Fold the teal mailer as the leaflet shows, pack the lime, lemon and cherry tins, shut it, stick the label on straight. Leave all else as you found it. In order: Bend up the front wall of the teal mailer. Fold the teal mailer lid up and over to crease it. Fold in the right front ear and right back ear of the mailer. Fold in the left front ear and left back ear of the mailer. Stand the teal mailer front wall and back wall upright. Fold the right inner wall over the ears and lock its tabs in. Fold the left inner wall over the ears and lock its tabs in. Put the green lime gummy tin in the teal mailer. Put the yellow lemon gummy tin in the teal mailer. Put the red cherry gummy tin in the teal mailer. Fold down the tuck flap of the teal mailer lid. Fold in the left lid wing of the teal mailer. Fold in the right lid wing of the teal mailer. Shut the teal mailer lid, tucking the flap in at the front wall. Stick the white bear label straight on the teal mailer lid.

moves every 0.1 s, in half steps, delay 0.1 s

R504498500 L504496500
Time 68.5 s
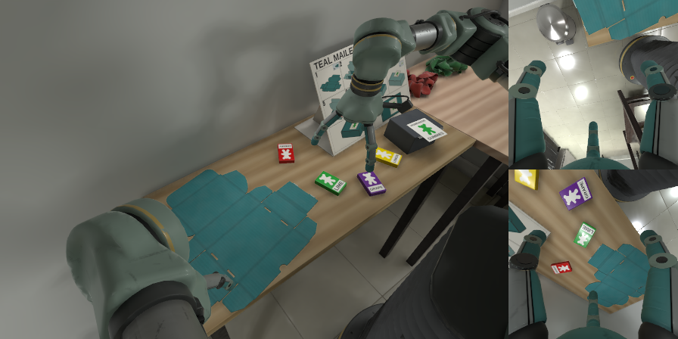C548 R553625381500600500435500424142t500418647i571541647m429541647e618575408 L472619280500600500565500576142t500582647i571459647m429459647e517551226

R503492501 L504492500
R503478501e497482499 L504478500e497484508
R503460501e496464497 L503458501e497466508
R504442498e496448497 L503440501e497448508
R504436498e497442499 L503434501e497442508
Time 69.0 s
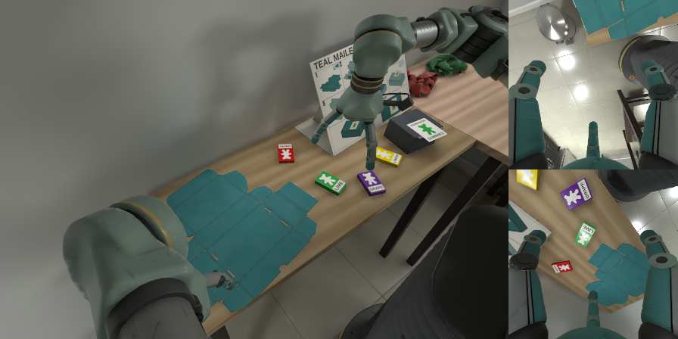C548 R553622381500600500435500424142t500418647i571541647m429541647e618573408 L472617280500600500565500576142t500582647i571459647m429459647e518549226

R504440498e496444500 L504440500e495442507
R504456500e496456502 L504454500e494454505
hold
hold
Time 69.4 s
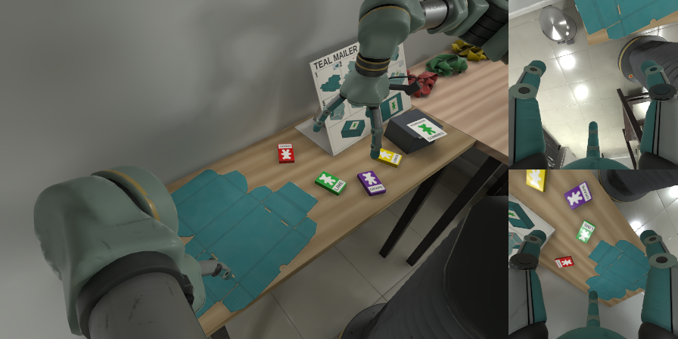C548 R553613380500600500435500424142t500418647i571541647m429541647e617564408 L472607280500600500565500576142t500582647i571459647m429459647e518540226

hold
R503496501
hold
hold
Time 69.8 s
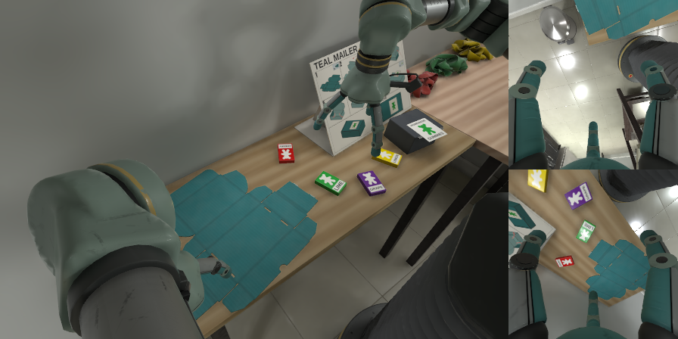C548 R553612381500600500435500424142t500418647i571541647m429541647e618563409 L472607280500600500565500576142t500582647i571459647m429459647e517539225

hold
B501502499
B504510498
B510523495
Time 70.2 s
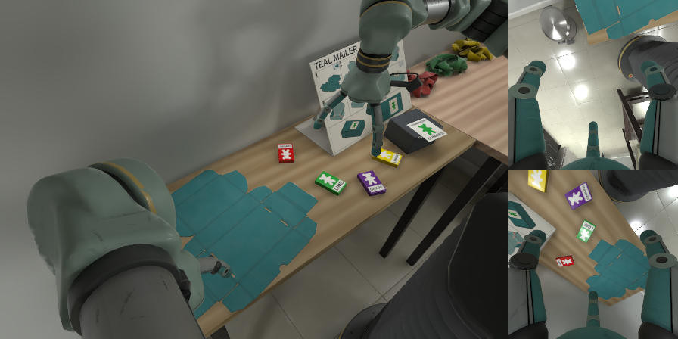C548 R553612381500600500435500424142t500418647i571541647m429541647e617563408 L472606280500600500565500576142t500582647i571459647m429459647e517539225

B516536492
B521546489
B524554488
B526559487
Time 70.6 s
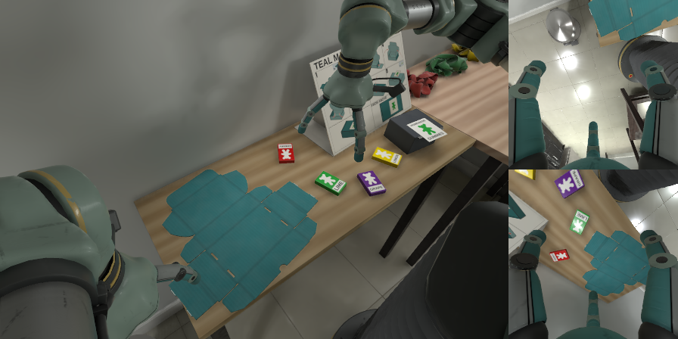C548 R541612376500600500433500426142t500418647i571541647m429541647e607563403 L457606277500600500567500574142t500582647i571459647m429459647e503539222

B526560486
B525557486
B523552488
B520544490
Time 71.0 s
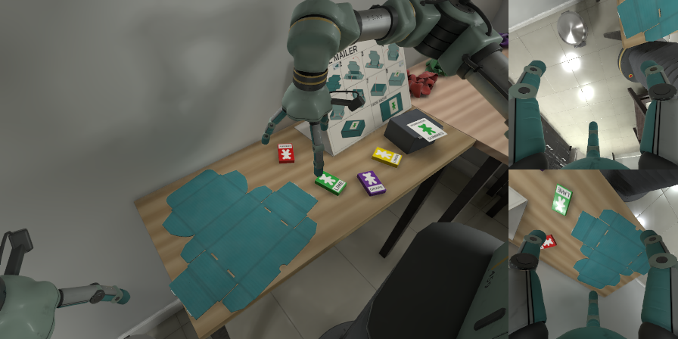C548 R520612367501600500430500428142t500418647i571541647m429541647e589563393 L433607272500600500570499572142t500582647i571459647m429459647e478539216

B515533492
B509521495
hold
hold
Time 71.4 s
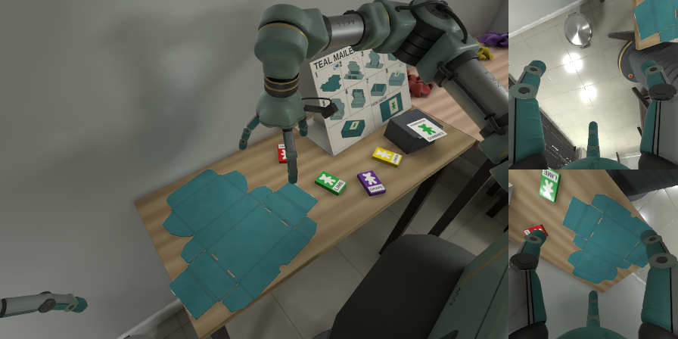C548 R510612364501600500429501430142t500418647i571541647m429541647e578563387 L420607271501600500571499570142t500582647i571459647m429459647e462539213

hold
hold
hold
hold
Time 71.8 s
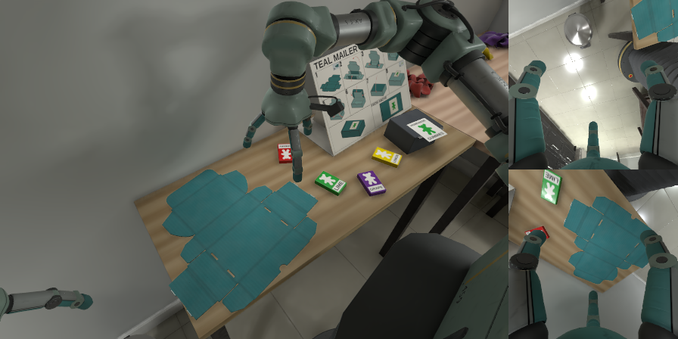C548 R512612365500600500429500430142t500418647i571541647m429541647e578562387 L423606271500600500571500570142t500582647i571459647m429459647e462539213

hold
hold
L507494500
hold
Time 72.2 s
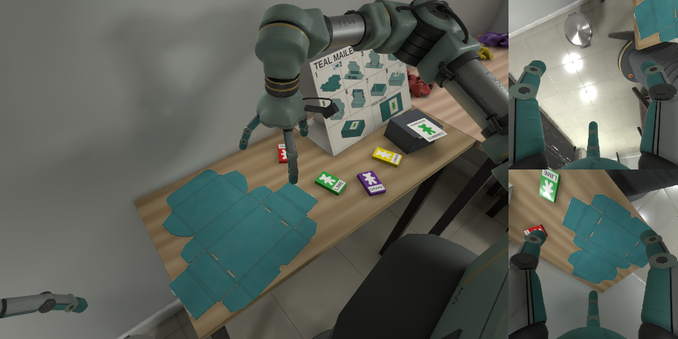C548 R510612364501600500429500430142t500418647i571541647m429541647e577563387 L421607270500600500571499570142t500582647i571459647m429459647e462539212

hold
hold
hold
hold
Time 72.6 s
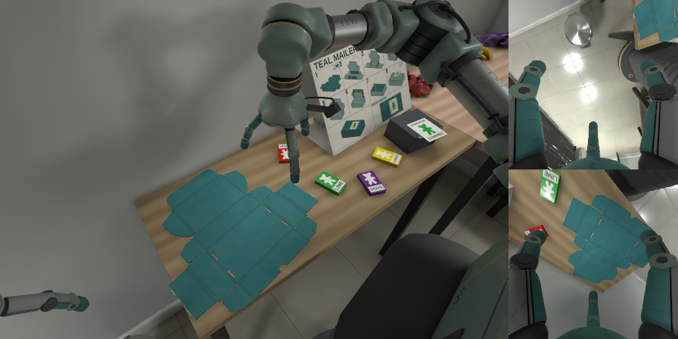C548 R511612364500600500429500430142t500418647i571541647m429541647e577562387 L421606271500600500571500570142t500582647i571459647m429459647e462539213

E491511
E474534
E458556
E453563
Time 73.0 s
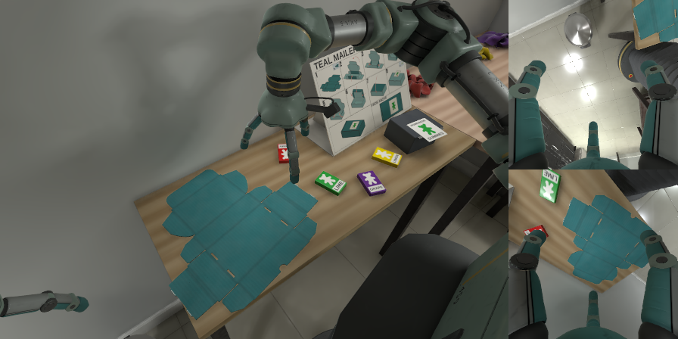C548 R511612364500600500429500430142t500418647i571541647m429541647e577563387 L421606271500600500571500570142t500582647i571459647m429459647e462539213

E464547
hold
hold
hold
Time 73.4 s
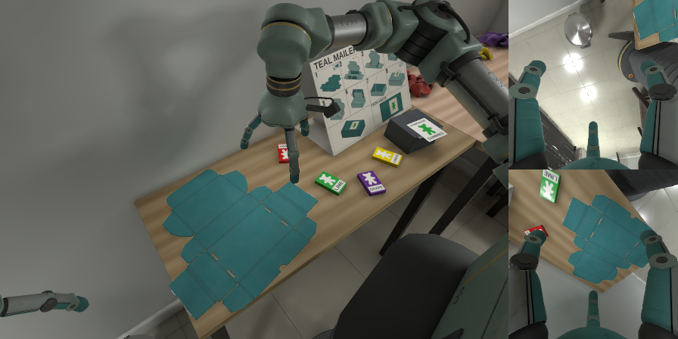C548 R511612364500600500429500430142t500418647i571541647m429541647e577562387 L421606271500600500571500570142t500582647i571459647m429459647e462539213

hold
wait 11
R513536479506494503500t500504500i497498500m503498500 Lt500496500i496502500m504502500
R521576458510486504500t500512500i490494500m510494500 Lt500488500i489506500m511506500
R528610440514480506500t500512500i490494500m510494500 Lt500488500i490506500m510506500
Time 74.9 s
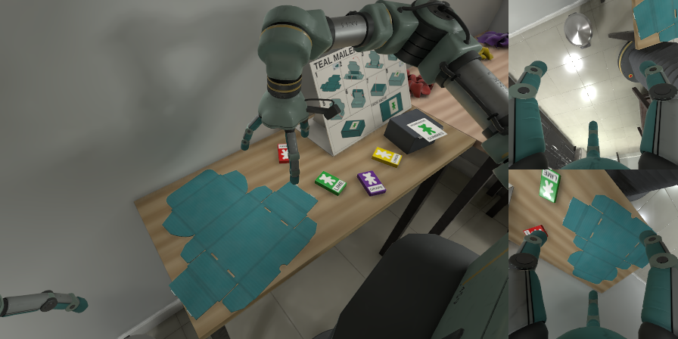C548 R511614363500600501430501429142t500421647i568539647m432539647e577563387 L421606271500600500571500570142t500579647i568461647m432461647e462539213

R530622433514476506500t500509499i491495499m509495499 Lt500491500i496503500m504503500
R531624431514476509500t500506500i491495500m509495500 Lt500494502i490506502m510506502
R532626429514476509500t500505500i490495500m510495500 Lt500504500i498501500m502501500
R532626429514476509500t500505500i490494500m510494500 Lt500502499
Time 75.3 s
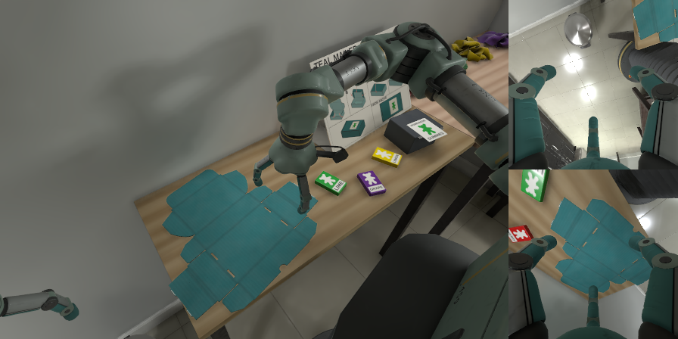C548 R515633353496600509439505421113t500434647i555532647m445532647e575573389 L421606271500600500571500570116t500567648i557467648m443467648e462539213

R532626429514476506500t500507500i490494500m510494500 Lt500499499
R533626430514476506500t500508500i490494500m510494500 Lt500486501i483510500m517509500
R533620433514478506500t500508500i490494499m510494499 Lt500498500i500500499m500500499
R525588451510484504500t500508500i490494495m510494495 Lm496498499
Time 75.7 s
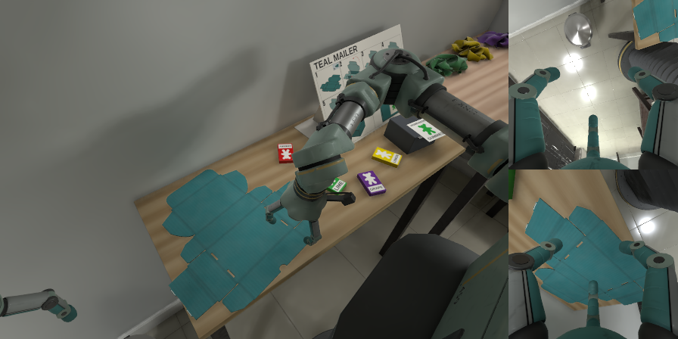C548 R519653343491598516449509414088t500443647i543525647m457525647e569585388 L421606271500600500571500570103t500562648i550471648m450471648e462539213

R516550471t500508500i490494490m510494490
Rt500509500i489494488m511494488
Rt500511494i496498494m504498494
Rt500512490i497498495m503498495
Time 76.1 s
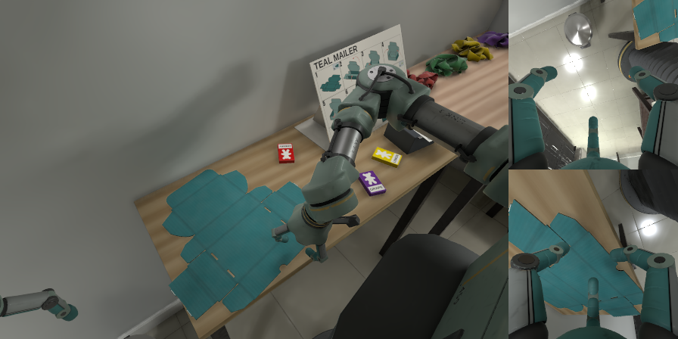C548 R522662338488598519454511412059t500454646i529517636m471517636e565592386 L421606271500600500571500570117t500567647i558467646m442467647e462539213

Rt500511489i498499498m502499498
Rt500511495i496498497m504498497
Rt500511500i487492493m513492493
R503496500t500498502i499500500m501500500 L506496500
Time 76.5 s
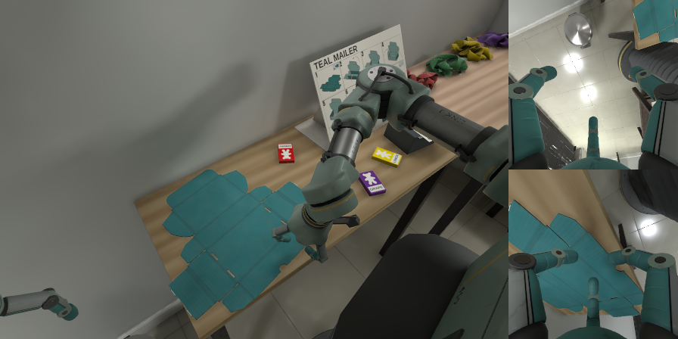C548 R522662338488598519454511412044t500469636i525515632m475515632e565592386 L421606271500600500571500570118t500567647i558467646m442467647e462539213

Rt500498496i503502502m497502502 L507494499
R504496502t500498496
hold
Rt500501499
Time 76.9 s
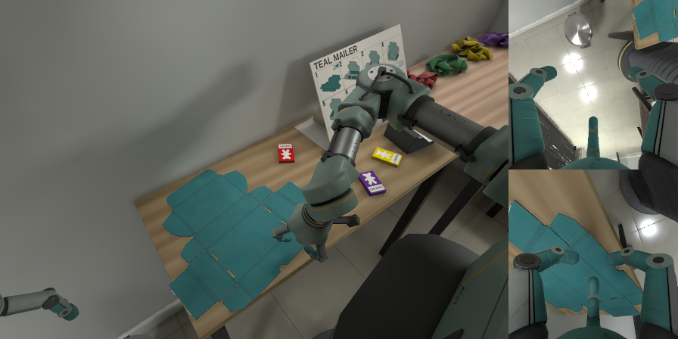C548 R522662338488598519454511412044t500469633i525515633m475515633e565592386 L422606271500600500571500570118t500567647i558467646m442467647e462539212

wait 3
L503496497501498501500
L500496492503492500500
L498496483506486500500
L495498472510478499500
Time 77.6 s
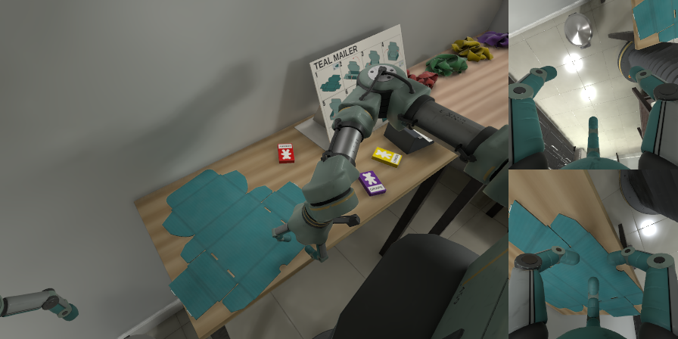C548 R522662338488598519454511412044t500470633i526515633m474515633e565592386 L422606270500600501570499571118t500567647i558467646m442467647e462539212

L494500464514470498500
L491504456517462495500e503520448
L490506452520454492500e507524441
L491510447523448489500e507530432
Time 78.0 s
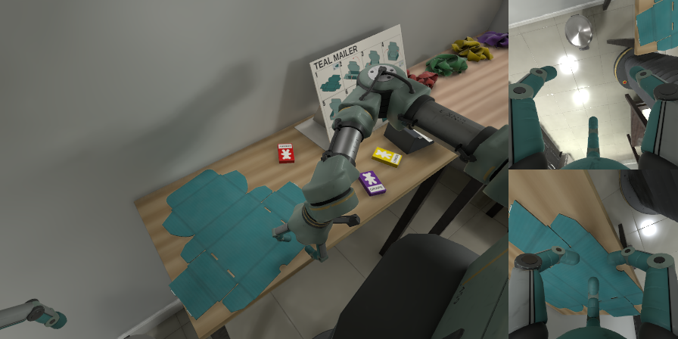C548 R522662338488598519454511412044t500470633i526515633m474515633e565592386 L420606266501600507560494580118t500567647i558467646m442467647e462541205

L493516446527442488500e508544424
L496524446529436484500e508556415
L498532452533432480500e508570412
L502542459536430471500e506582414
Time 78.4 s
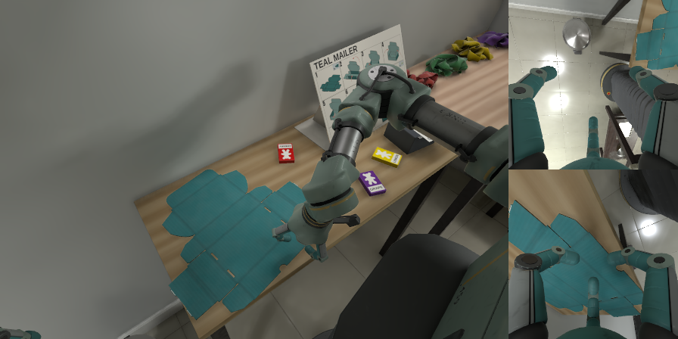C548 R522662338488598519454511412044t500470633i526515633m474515633e565592386 L418609258503598521533479592118t500567647i558467646m442467647e464547193

L508548470539428466500e506596417
L514556486541428459500e505610424
R503498500 L521562508542428452500e503624434
L528564529545430443500e498634449
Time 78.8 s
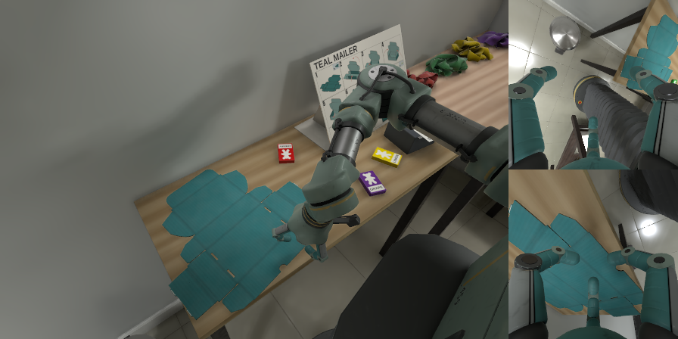C548 R522662338488598519454511412044t500470633i526515633m474515633e565592386 L418615253506592539497461592118t500567647i558467646m442467647e466561179

L531566550545436437500e495642466
L534568567544442433500e488652484
L529576580538450433500e483658505
R503496500 L525586590531460437500e478666529
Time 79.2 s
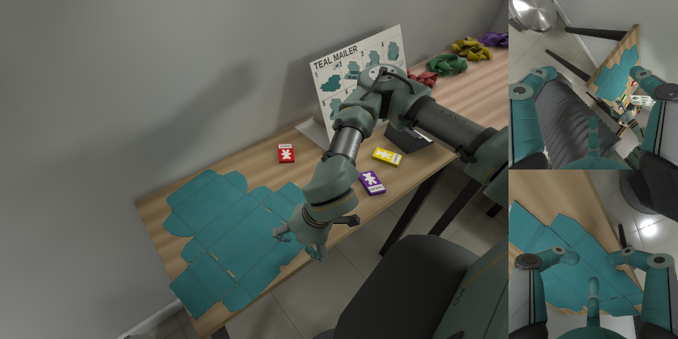C548 R522662338488598519454511412044t500470633i526515633m474515633e565593386 L422626260513574566447449568118t500567647i558467646m442467647e465582171

L519600601521472444500e473668556
L518610618514482451500e467662584
L525610639508490456500e462648611
L537602664502498462500e460626632
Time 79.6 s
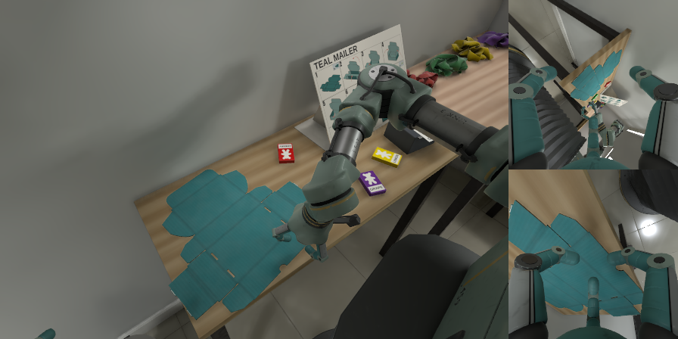C548 R522662338488598519454511412044t500470633i526515633m474515633e565592386 L425641274521558579421462549118t500567647i558467646m442467647e462607177

L553588684498504466500e459606652
L570572698494510473500e460586670
L585554706491516479500e464564683
L599538706485522484500e470538692
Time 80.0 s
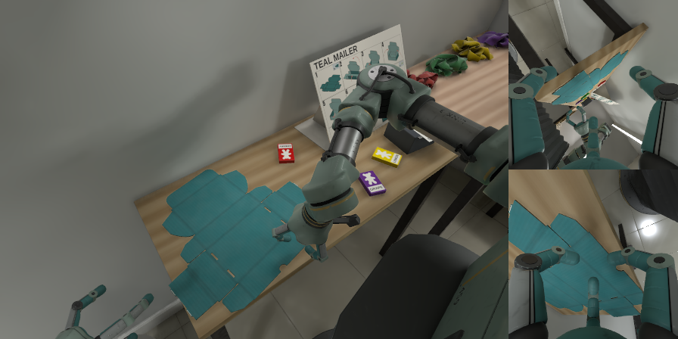C548 R522662338488598519454511412044t500470633i526515633m474515633e565592386 L432656301533552579416479549118t500567647i558467646m442467647e456625198

L612528697476526489500
L623524679466530496500
L625522655456530503500
L636524641453530506500i482503506
